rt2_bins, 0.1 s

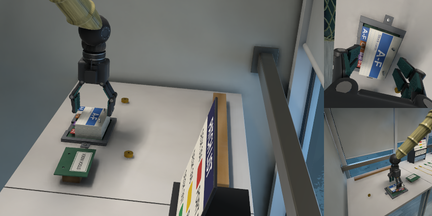R 551 -99 73, 0 -1 -100, 100 -10 0, 88. Base. Camera 699 -1526 698, 3 92 -39, 100 -1 6

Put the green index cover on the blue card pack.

0 128 120 136 128 128 157 49 128 128 128
